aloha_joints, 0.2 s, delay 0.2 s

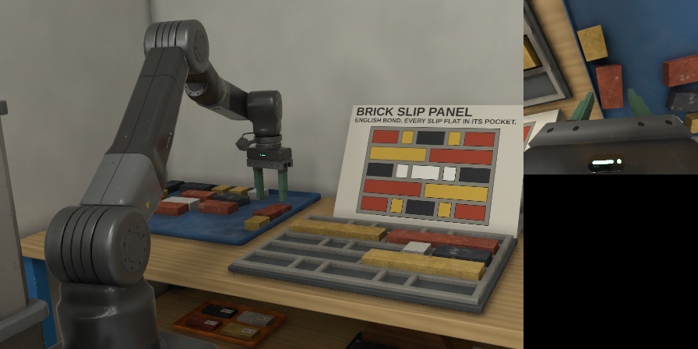R joints -13 56 50 0 73 22, 720 85 63, 0 0 -100, 16 99 0, 62. Torso joints 429. Base. Camera -540 -657 440, 83 51 -22, 51 -86 -6
[-0.226, 0.983, 0.881, -0.001, 1.278, 0.382, 0.56, 0.429, 0.000, 0.000, 0.000]

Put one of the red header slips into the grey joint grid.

[-0.225, 1.011, 0.902, -0.001, 1.230, 0.381, 0.56, 0.429, 0.000, 0.000, 0.000]
